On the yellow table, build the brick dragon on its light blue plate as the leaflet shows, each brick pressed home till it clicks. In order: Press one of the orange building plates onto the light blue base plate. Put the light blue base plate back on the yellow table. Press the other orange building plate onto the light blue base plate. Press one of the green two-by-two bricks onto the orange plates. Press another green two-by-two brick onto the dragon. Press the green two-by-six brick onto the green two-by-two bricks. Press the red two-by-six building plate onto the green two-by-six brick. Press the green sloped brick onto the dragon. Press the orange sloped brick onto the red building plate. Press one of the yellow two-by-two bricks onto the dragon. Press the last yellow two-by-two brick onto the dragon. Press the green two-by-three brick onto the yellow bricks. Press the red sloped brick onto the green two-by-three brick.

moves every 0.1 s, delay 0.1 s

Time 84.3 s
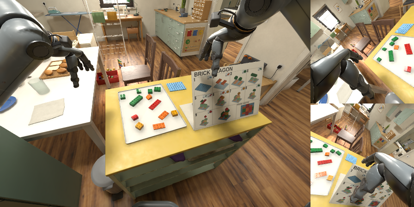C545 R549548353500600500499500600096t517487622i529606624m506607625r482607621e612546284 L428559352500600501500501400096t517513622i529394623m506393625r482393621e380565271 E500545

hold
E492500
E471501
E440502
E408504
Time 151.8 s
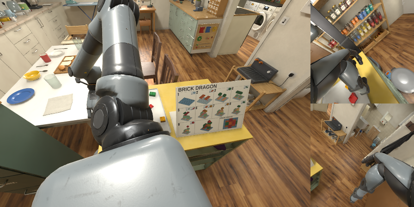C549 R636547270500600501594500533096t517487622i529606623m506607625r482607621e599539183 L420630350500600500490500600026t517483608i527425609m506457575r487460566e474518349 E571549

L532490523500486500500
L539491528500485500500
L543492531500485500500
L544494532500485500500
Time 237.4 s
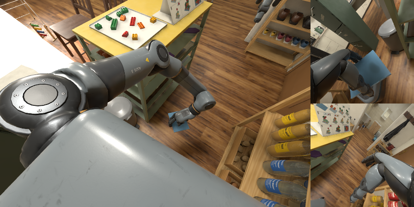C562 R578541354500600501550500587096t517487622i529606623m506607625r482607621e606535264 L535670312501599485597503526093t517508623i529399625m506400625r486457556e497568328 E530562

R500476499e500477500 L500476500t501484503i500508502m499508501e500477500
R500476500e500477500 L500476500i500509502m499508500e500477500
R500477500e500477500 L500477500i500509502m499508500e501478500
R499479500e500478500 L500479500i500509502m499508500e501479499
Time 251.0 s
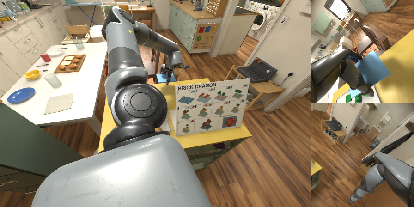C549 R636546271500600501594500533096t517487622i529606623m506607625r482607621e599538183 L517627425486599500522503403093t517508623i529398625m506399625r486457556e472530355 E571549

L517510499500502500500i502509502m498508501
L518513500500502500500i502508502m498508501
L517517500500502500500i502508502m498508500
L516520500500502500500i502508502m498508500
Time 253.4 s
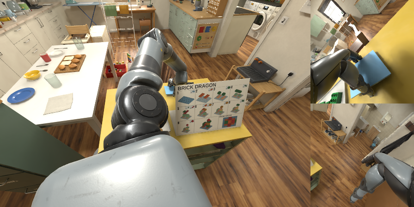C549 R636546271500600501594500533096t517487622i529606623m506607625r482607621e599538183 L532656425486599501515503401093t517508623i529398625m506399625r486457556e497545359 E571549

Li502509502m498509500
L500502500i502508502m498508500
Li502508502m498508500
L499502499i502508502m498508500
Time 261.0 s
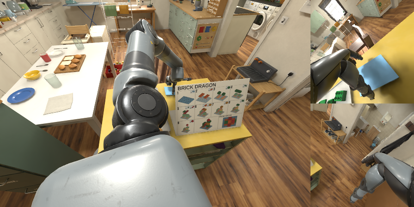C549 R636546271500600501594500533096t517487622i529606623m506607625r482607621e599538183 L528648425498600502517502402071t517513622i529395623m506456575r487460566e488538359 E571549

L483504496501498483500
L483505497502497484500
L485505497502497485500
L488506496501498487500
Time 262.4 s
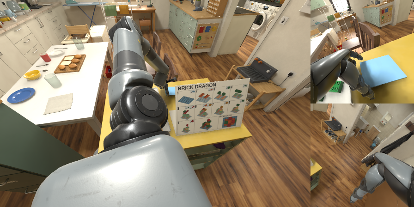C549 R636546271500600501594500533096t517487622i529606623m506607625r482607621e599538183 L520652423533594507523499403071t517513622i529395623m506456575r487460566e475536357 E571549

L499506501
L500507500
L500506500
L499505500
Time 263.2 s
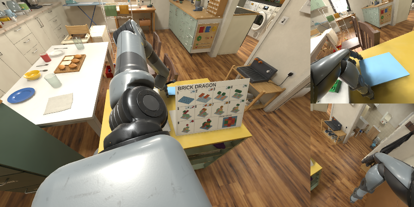C549 R636546271500600501594500533096t517487622i529606623m506607625r482607621e599538183 L519656423533594507522500403071t517513622i529395623m506456575r487460566e478538358 E571549

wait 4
Lt500490502i499509502
L500500499t500489502i499510502
Lt500490501
Lt500495501i500504501
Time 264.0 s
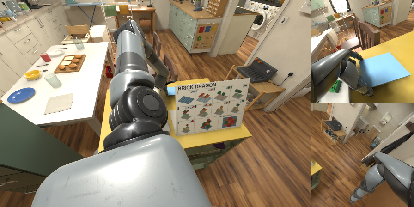C549 R636546271500600501594500533096t517487622i529606623m506607625r482607621e599538183 L519656423533594507522500403063t517508623i529400624m506456575r487460566e478538358 E571549

Lt500492502i499509502m500500498r500500499
Lt501489503i499514503m500500497r500500497
Lt501487503m500500497
Lm500500497r500500497
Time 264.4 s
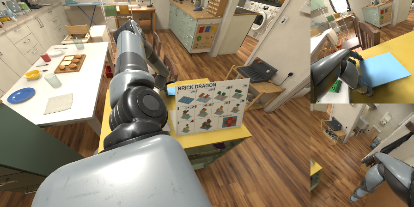C549 R636546271500600501594500533096t517487622i529606623m506607625r482607621e599538183 L519656423533594507522500403063t516507623i528400625m506456573r487460564e478538358 E571549

L500499500m500500497r500500497
L500497500m500500497
L499494500500500502500t502487502m500500497r500500497
L499490500500500503500
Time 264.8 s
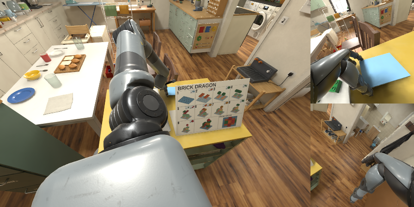C549 R636546271500600501594500533096t517487622i529606623m506607625r482607621e599538183 L519655423533594507522500403063t516507623i528400625m506456569r487460561e477538358 E571549

L499488500500500504500m500500497r500499497
L498486500499500505500
L498485499499501505500m500500497r500499498
L498485500500500504500
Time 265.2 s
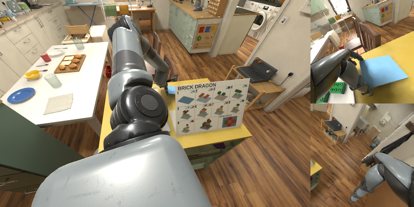C549 R636546271500600501594500533096t517487622i529606623m506607625r482607621e599538183 L518650423526596507522500403062t516507623i528400625m506456566r487459558e475535357 E571549

L499487500500500504500
L499490500499500504500m500499498r500499499
L500493500
L500495500500500501500
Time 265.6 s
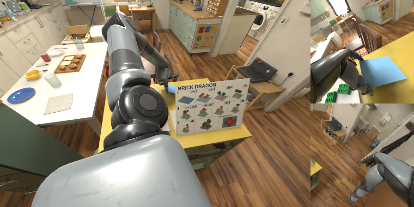C549 R636546271500600501594500533096t517487622i529606623m506607625r482607621e599538183 L517645423521598506522501403063t516507623i528400625m506456564r487458557e471533355 E571549

hold
hold
hold
L500499500500500503500
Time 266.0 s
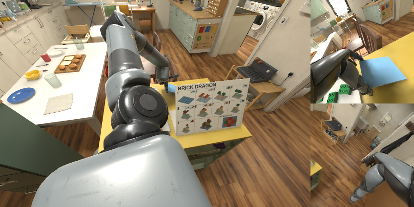C549 R636546271500600501594500533096t517487622i529606623m506607625r482607621e599538183 L517644423520598506522501402063t516507623i528400625m506455563r486458557e470532355 E571549

L499497500499500506500
L500493500499500508500
L499491500499500510500
L499489500499500512500
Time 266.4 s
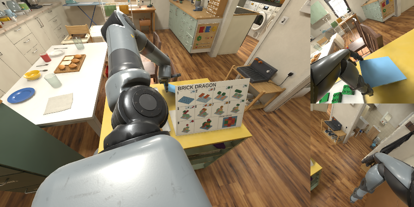C549 R636546271500600501594500533096t517487622i529606623m506607625r482607621e599538183 L517642423511599505522502402063t516507623i528400625m506455563r486458557e471532355 E571549

L499488500499500514500
L500487500498500516500
L499488501498500517500
L499488501498500518500
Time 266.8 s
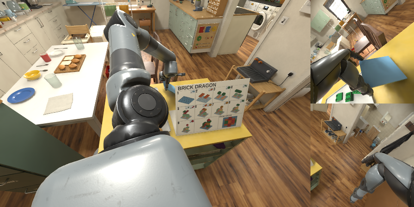C549 R636546271500600501594500533096t517487622i529606623m506607625r482607621e599538183 L515637423489599502521504402063t516507623i528400625m506455563r486458557e473532356 E571549

L499489500498500518500
L499489500498500519500e521501504
L500490500498500519500
L500491500498500519500
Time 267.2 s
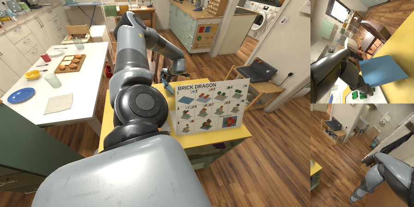C549 R636546271500600501594500533096t517487622i529606623m506607625r482607621e599539183 L514632422463593498520506402063t516507623i528400625m506455563r486458557e480533357 E571549

L498493500498500519500
L499494500498500518500
L498496500499500517500
L498497500499500516500
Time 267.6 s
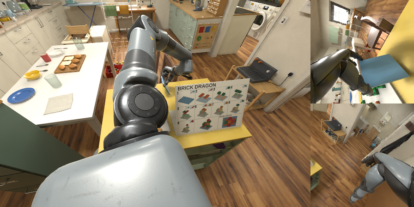C549 R636546271500600501594500533096t517487622i529606623m506607625r482607621e599539183 L513629422439579495518508402063t517507623i528400625m506455563r486458557e489536358 E571549

L499498499498500515500
L500500499498501514500
L499500500499501512500
L499500500500500509500
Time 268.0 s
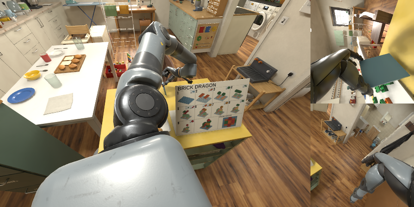C549 R636546271500600501594500533096t517487622i529606623m506607625r482607621e599539183 L512628422424564494516509402063t517507623i528400625m506455563r486458557e499540359 E571549

L499500500500500507500
L499500499499500504500
hold
L500500500500500500500
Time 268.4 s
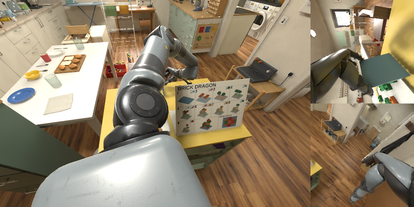C549 R636546271500600501594500533096t517487622i529606623m506607625r482607621e599539183 L511628422418557493515509402063t517507623i528400625m506455563r486458557e503542358 E571549

hold
hold
L498500499500500501500t502488502i498512502r500499500
L496501499500500503500
L494502499500500504500
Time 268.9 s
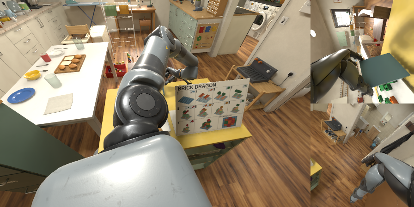C549 R636546271500600501594500533096t517487622i529606623m506607625r482607621e599539183 L511628422418557493515509402063t517507623i528400625m506455563r486458556e503543358 E571549

L494502499500500504500
L495501500500500503500t502489502
L496500500499500502500
Lt501489502
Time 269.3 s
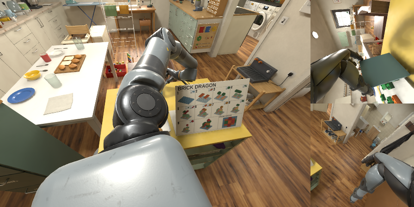C549 R636546271500600501594500533096t517487622i529606623m506607625r482607621e599539183 L508629422415552493514510402063t517507623i528400625m506455563r486457556e504544358 E571549

L499500499i499511502
hold
hold
hold
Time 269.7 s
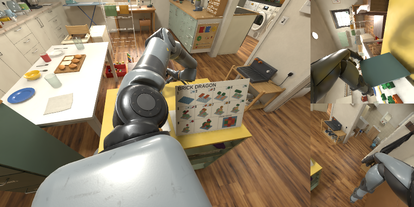C549 R636546271500600501594500533096t517487622i529606623m506607625r482607621e599539183 L508629422415552492514509401063t518507623i528400625m506455563r486457556e504544358 E571549

L500500500
L500501500
L500502500
hold
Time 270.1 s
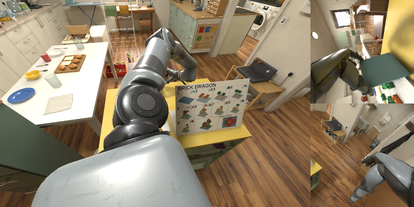C549 R636546271500600501594500533096t517487622i529606623m506607625r482607621e599539183 L508629422415552492514509401063t517507623i528400625m506455563r486457556e504544358 E571549

L500501500
L500502499
L500502499
hold
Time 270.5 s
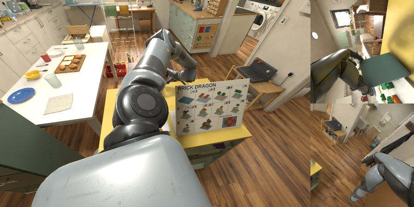C549 R636546271500600501594500533096t517487622i529606623m506607625r482607621e599539183 L508630422415552492514509401063t517507623i528400625m506455563r486457556e504545358 E571549

L500501500
L500502500
hold
L500499500
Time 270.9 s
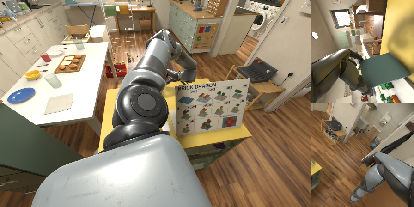C549 R636546271500600501594500533096t517487622i529606623m506607625r482607621e599539183 L508631422415552492514509401063t517507623i528400625m506455563r486457556e505545358 E571549

hold
hold
hold
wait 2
L501501499501500501500
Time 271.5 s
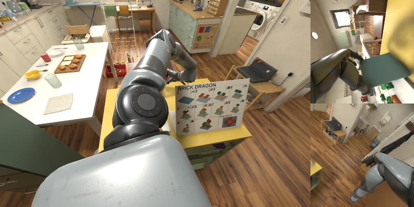C549 R636546271500600501594500533096t517487622i529606623m506607625r482607621e599539183 L508630422415552492514509401063t517507623i528400625m506455563r486457556e504545358 E571549

L501502499
L503501500
L506501500
L510500501
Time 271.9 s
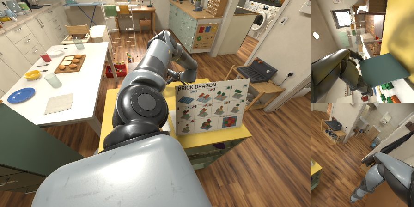C549 R636546271500600501594500533096t517487622i529606623m506607625r482607621e599539184 L509630422414551493514510402063t516507623i528400625m506455563r486457556e506546358 E571549

L512500501
L514501501500500499500
L515501501500500498500
L515501501500500497500
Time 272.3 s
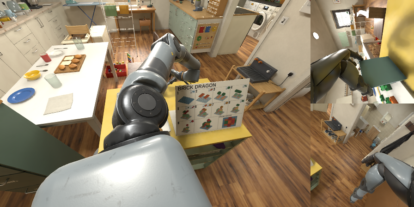C549 R636546271500600501594500533096t517487622i529606623m506607625r482607621e599539183 L514631422415552493515510402063t516507623i528400625m506455563r486457556e509548357 E571549

L514502502501500495500
L513503502501500494500
L512503502501500494500
L509502501501500495500
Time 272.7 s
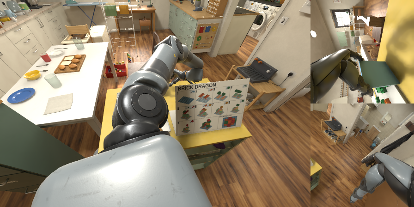C549 R636546271500600501594500533096t517487622i529606623m506607625r482607621e599539183 L520632423419558493515510402063t517507623i528400625m506455563r486457556e511549357 E571549

L506502501
L503501501500500498500
L501500500
hold
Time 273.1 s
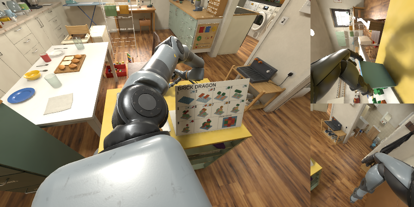C549 R636546271500600501594500533096t517487622i529606623m506607625r482607621e599539183 L523633424421561493516509402063t517507623i528400625m506455563r486457556e512550356 E571549

hold
L502501500500500499500
L505502500501501498500
L509504501501501496500
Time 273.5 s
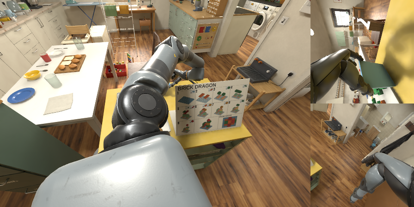C549 R636546271500600501594500533096t517487622i529606623m506607625r482607621e599539183 L524633424422562493516509402063t517507623i528400625m506455563r486457556e512550356 E571549

L512505501501500494500
L513507501501500492500
L513509501501500491500
L512510502501500490500t500493501i500507501
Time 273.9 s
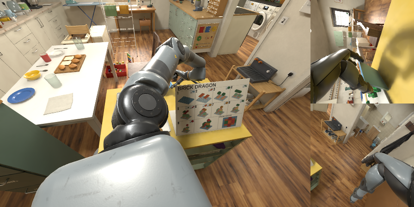C549 R636546271500600501594500533096t517487622i529606623m506607625r482607621e599539183 L529636424428569495516509402052t518500625i528408627m506455563r486457556e513550356 E571549

L511511501501500488500t499497500
L509509501501500490500t499498500
L504505500501500495500t499498500
Li500501500
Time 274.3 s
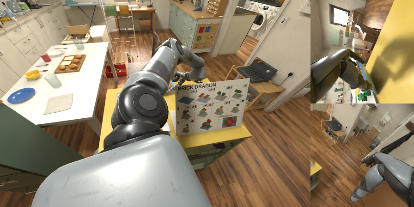C549 R636546271500600501594500533096t517487622i529606623m506607625r482607621e599539183 L534640425438579496518509402045t517495625i527412627m506455563r486457556e512551356 E571549

Lt500499500
hold
Lt500499500
hold
Li500501500
hold
L500501500500500499500
L501502500500500498500
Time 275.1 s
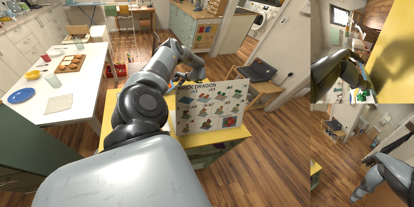C549 R636546271500600501594500533096t517487622i529606623m506607625r482607621e599539183 L534641425439579496518509402043t517494625i527413627m506455563r486457556e512551356 E571549

L502503500500500497500
L503505500500500495500
L504506500500500493500
L504506500501500493500
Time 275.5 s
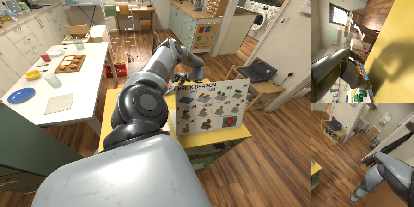C549 R636546271500600501594500533096t517487622i529606623m506607625r482607621e599539183 L535643425444583496518508402043t517493625i527413627m506455563r486457556e511551357 E571549

hold
L500501499500500499500
Lt500507498i501492498m500501512r500503510
Lt500506499
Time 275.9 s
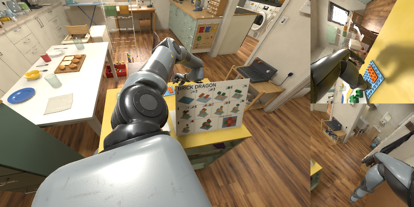C549 R636546271500600501594500533096t517487622i529606623m506607625r482607621e599539183 L536644425448585497519508402043t517494625i527413627m506455563r486457557e510551357 E571549

Lt500501499i500498499m500500508r500502507
Lt500503499i500499499m500499503r500500503
Lt500503500i500499500m500500501
Lt500507500i501494500
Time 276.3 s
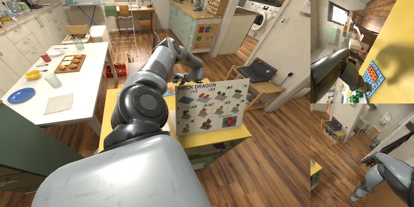C549 R636546271500600501594500533096t517487622i529606623m506607625r482607621e599539183 L536644425448585497519507402050t517498624i528408625m506456574r487460566e510551357 E571549

Lt500509500i501492500
Lt500510498i501493499
Lt500508498i500495499
Li500495499
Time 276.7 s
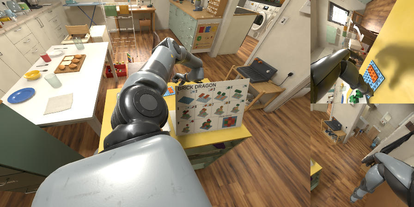C549 R636546271500600501594500533096t517487622i529606623m506607625r482607621e599539183 L536644425448585497519508402065t517509623i529399625m506456575r487460567e510551357 E571549

hold
hold
hold
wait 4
L495495498500493499500t500490501i499504501
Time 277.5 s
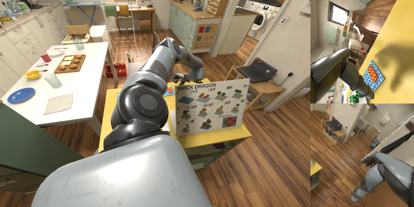C549 R636546271500600501594500533096t517487622i529606623m506607625r482607621e599539183 L536644425448585497519508402071t517512622i529395624m506456575r487460567e510551357 E571549

L489492496501485498500t500485501i499509501
L484492494501477497500t500484497i499511501
L482495491501471497500t500486491i499512498
L481497490502467497500t500487485i499512493
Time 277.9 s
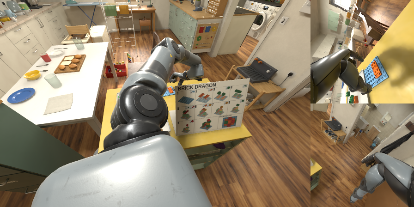C549 R636546271500600501594500533096t517487622i529606623m506607625r482607621e599539183 L531641422453587485543507410049t517496622i528405625m506456575r487460567e509551357 E571549

L481499490502467497500t500489488i499512487
L481500489502467497500t500497494i499511486
L481500488503467497500t501497498i500505493
L481500487503467497500i500504496
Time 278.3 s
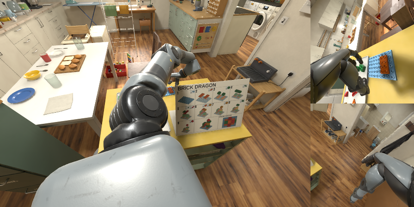C549 R636546271500600501594500533096t517487622i529606623m506607625r482607621e599539183 L524641417470590468581507442029t517485609i527422611m506456575r487460567e509556357 E571549

L481499487503467498500t500499499i500500501
L482500486503468499500t500495499i500505498m500500498r500500498
L482501485504468499500t500500499i500501499m500500501r500500499
L482501485504467499500t500497499i500504498m500500499
